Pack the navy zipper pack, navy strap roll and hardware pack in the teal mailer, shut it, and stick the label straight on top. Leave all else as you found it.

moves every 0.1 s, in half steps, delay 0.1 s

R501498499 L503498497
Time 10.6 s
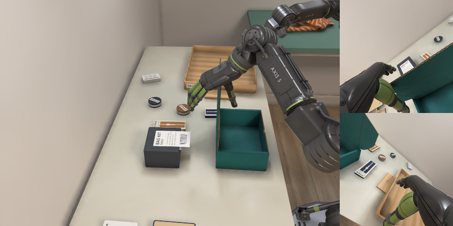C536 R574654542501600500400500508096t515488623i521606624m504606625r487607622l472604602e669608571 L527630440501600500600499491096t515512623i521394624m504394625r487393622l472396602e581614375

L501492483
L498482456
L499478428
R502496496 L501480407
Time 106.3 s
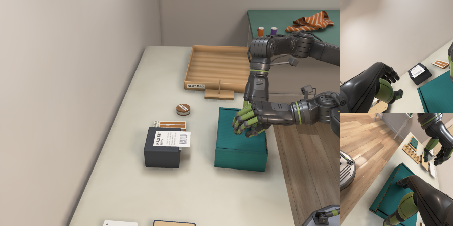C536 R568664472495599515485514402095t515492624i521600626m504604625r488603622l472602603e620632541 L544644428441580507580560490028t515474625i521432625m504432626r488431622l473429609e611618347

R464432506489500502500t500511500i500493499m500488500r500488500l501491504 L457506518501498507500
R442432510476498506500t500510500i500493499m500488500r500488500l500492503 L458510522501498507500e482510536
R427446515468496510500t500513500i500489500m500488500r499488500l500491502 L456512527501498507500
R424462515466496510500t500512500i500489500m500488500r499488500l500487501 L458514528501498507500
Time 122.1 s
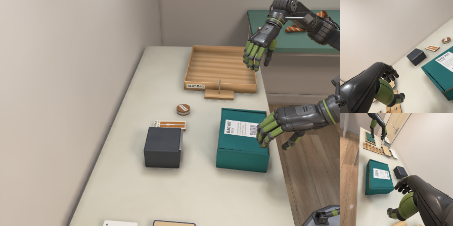C536 R575635506490599490429486431055t515512624i521582625m504582625r487582622l472584610e649629564 L561635404470595506594531483045t515483625i521423625m504423626r488423622l472420609e627616327

hold
hold
hold
hold
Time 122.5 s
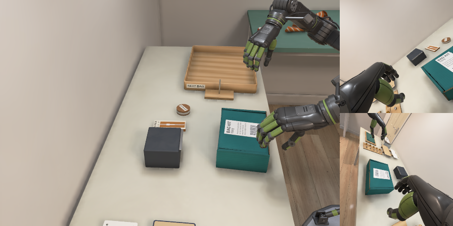C536 R575635506490599490429486431055t515512624i521582625m504582625r487582622l472584610e649629564 L561635404470595506594531483045t515483625i521423625m504423626r488423622l472420609e627616327

done
